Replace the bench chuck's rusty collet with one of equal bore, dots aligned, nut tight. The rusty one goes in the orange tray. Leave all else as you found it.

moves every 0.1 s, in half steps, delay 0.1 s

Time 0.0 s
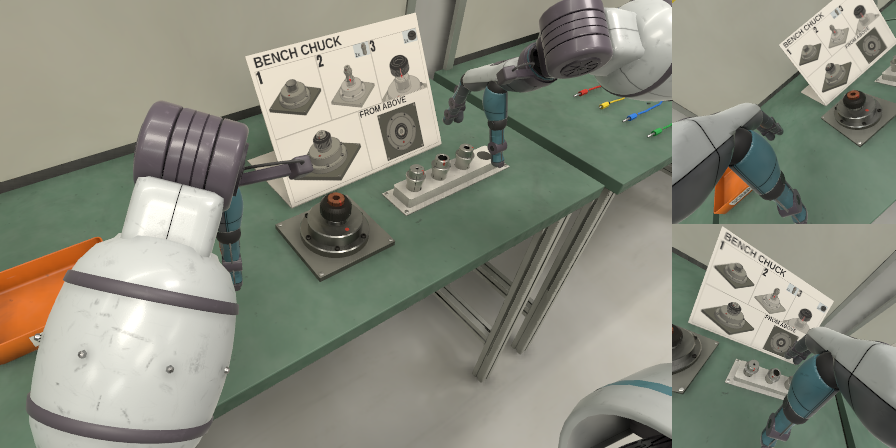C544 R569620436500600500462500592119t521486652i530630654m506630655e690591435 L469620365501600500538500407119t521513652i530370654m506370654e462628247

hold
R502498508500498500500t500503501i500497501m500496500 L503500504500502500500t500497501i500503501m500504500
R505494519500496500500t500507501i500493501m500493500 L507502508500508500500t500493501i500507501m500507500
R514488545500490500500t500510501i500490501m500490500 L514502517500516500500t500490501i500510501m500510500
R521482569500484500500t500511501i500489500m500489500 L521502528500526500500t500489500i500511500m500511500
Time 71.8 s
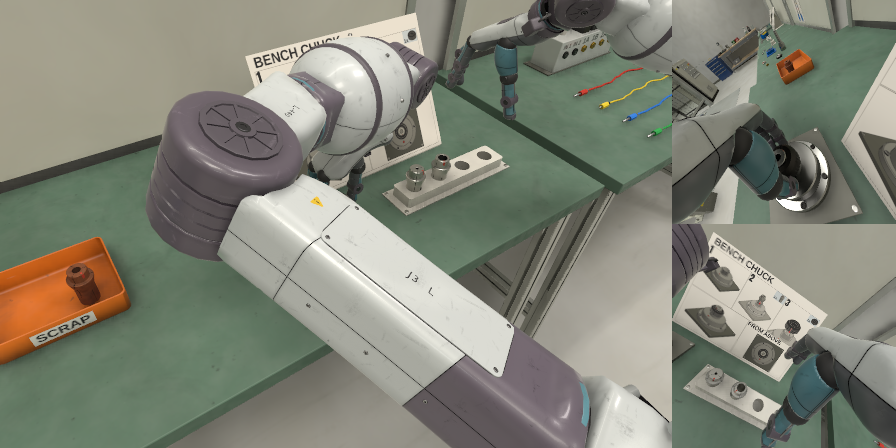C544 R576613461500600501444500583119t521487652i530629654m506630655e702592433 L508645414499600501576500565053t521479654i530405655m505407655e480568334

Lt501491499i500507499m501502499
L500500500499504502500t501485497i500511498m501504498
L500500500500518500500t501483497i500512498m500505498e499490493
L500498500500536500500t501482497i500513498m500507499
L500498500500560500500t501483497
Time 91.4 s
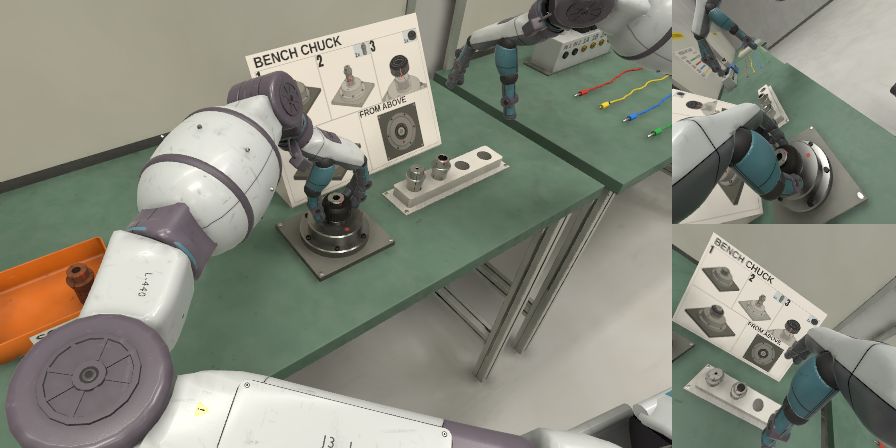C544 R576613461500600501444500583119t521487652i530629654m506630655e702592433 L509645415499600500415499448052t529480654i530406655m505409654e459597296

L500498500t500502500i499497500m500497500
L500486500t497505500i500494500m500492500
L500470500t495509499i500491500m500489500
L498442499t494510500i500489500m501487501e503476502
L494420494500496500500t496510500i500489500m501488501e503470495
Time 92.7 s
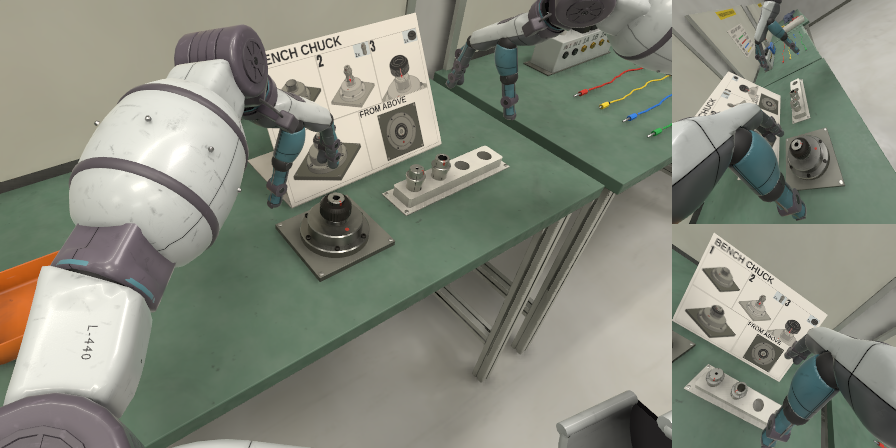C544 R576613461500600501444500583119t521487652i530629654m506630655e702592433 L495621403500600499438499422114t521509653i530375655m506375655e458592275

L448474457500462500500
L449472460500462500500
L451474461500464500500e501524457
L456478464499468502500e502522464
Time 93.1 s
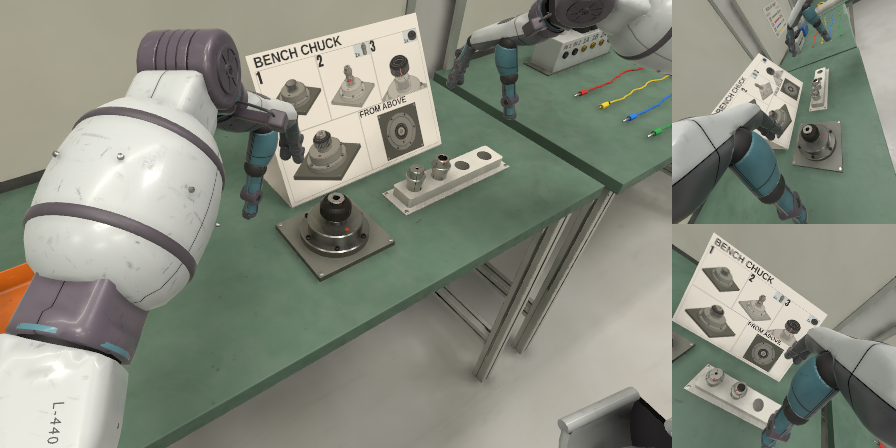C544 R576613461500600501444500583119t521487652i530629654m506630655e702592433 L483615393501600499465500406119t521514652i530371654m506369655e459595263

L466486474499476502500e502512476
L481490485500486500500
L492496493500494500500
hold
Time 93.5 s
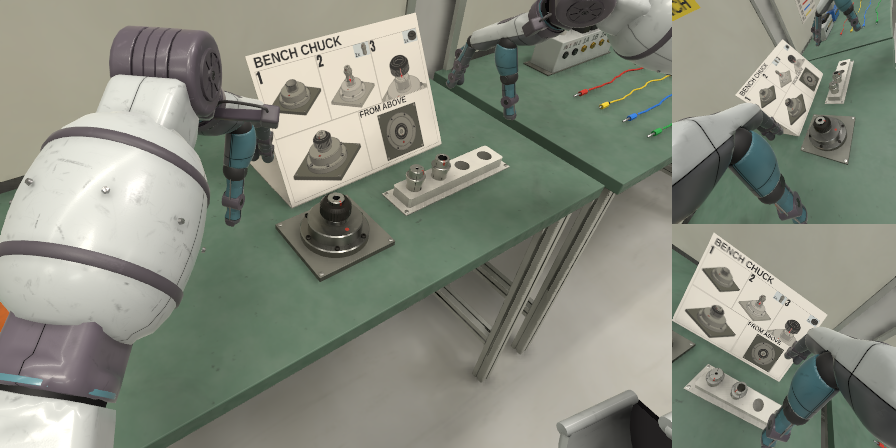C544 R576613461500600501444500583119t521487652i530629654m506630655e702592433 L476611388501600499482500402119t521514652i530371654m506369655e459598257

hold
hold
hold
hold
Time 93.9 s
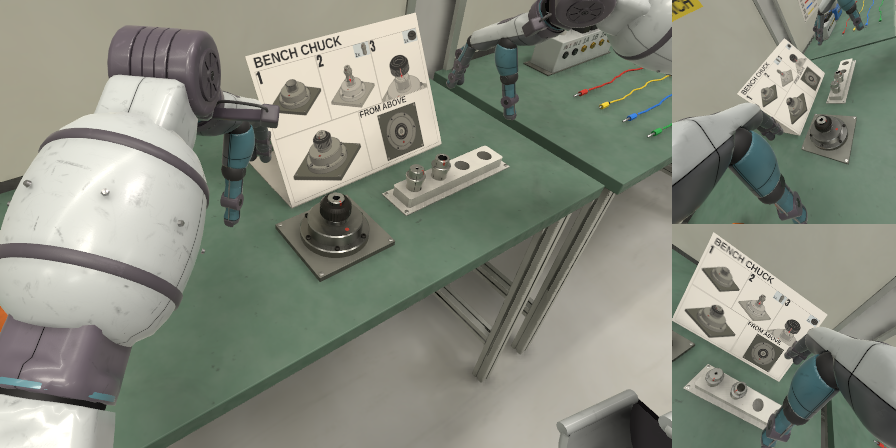C544 R576613461500600501444500583119t521487652i530629654m506630655e702592433 L476611387501600500484500401119t521514652i530371654m506369655e459598257

hold
hold
hold
hold
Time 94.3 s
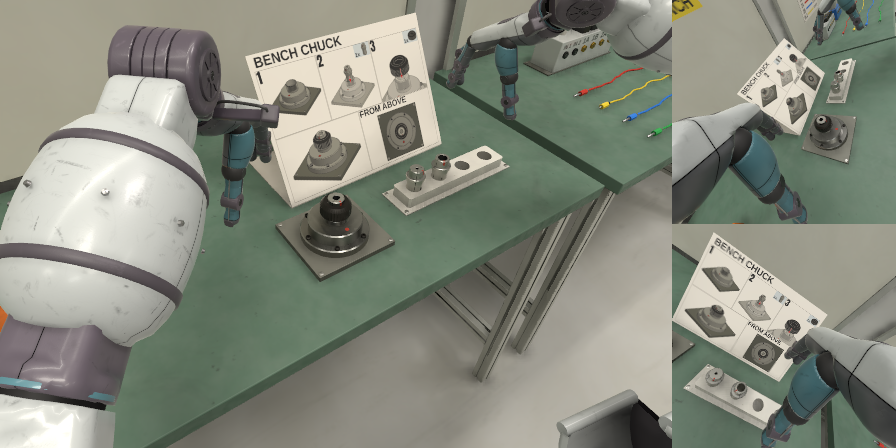C544 R576613461500600501444500583119t521487652i530629654m506630655e702592433 L476611387500600499484500401119t521514652i530371654m506369655e459598257

hold
hold
hold
hold
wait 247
done
